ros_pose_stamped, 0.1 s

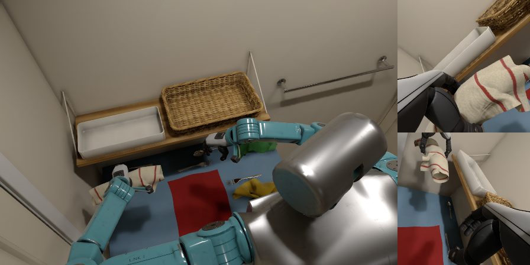R 411 102 445, 0 0 -100, 75 66 0, 40, tips 15 19 124, 21 75 125, 4 74 125. L 412 440 435, 15 1 -99, -99 -5 -15, 67, tips 15 -5 124, 21 -88 125, 4 -87 125. Base. Camera -168 330 1386, 59 -17 -79, -32 -95 -3
right_pose: {position: {x: 0.4114, y: 0.1017, z: 0.4452}, orientation: {x: 0.412, y: 0.911, z: 0.000, w: 0.001}}
right_gripper: {position: 0.0401}
right_thumb: {thumb_x: 0.0154, thumb_y: 0.0193, thumb_z: 0.1241}
right_index: {index_x: 0.0213, index_y: 0.0746, index_z: 0.1254}
right_middle: {middle_x: 0.0039, middle_y: 0.0742, middle_z: 0.1253}
left_pose: {position: {x: 0.4116, y: 0.4402, z: 0.4349}, orientation: {x: -0.724, y: 0.686, z: -0.049, w: 0.054}}
left_gripper: {position: 0.0673}
left_thumb: {thumb_x: 0.0148, thumb_y: -0.0054, thumb_z: 0.1242}
left_index: {index_x: 0.0210, index_y: -0.0881, index_z: 0.1254}
left_middle: {middle_x: 0.0038, middle_y: -0.0873, middle_z: 0.1254}
base: {forward: 0.0000, left: 0.0000, turn_left: 0.000}

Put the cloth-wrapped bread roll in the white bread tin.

right_pose: {position: {x: 0.4114, y: 0.1017, z: 0.4578}, orientation: {x: 0.413, y: 0.911, z: 0.000, w: 0.001}}
right_thumb: {thumb_x: 0.0155, thumb_y: 0.0192, thumb_z: 0.1241}
right_index: {index_x: 0.0212, index_y: 0.0747, index_z: 0.1254}
right_middle: {middle_x: 0.0039, middle_y: 0.0746, middle_z: 0.1253}
left_pose: {position: {x: 0.4116, y: 0.4399, z: 0.4487}, orientation: {x: -0.724, y: 0.686, z: -0.049, w: 0.054}}
left_gripper: {position: 0.0529}
left_thumb: {thumb_x: 0.0153, thumb_y: -0.0152, thumb_z: 0.1242}
left_index: {index_x: 0.0209, index_y: -0.0822, index_z: 0.1255}
left_middle: {middle_x: 0.0038, middle_y: -0.0835, middle_z: 0.1251}
base: {forward: 0.0001, left: 0.0000, turn_left: 0.000}
